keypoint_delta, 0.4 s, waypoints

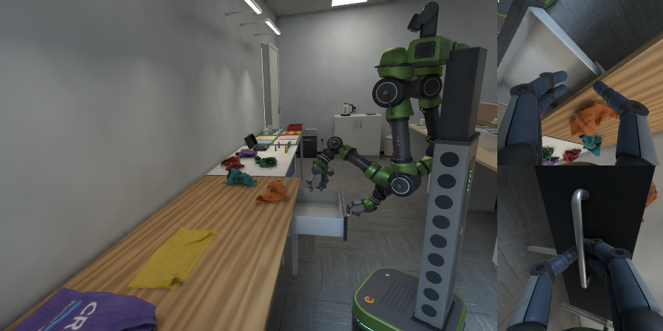R 546 730 1491, -90 37 22, -36 -93 9, 0, tips 0 -4 144, 12 5 145, -12 3 146. L 311 510 1324, -15 98 13, -89 -8 -45, 38, tips 0 28 145, 12 -27 147, -12 -27 147. Base. Camera 1411, -2 27 96, 100 6 0

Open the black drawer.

R518498496500499502500499502t500519489i500486492m500484491 L500499500498501498506501503t500500500i500499500m500500500 B500499500
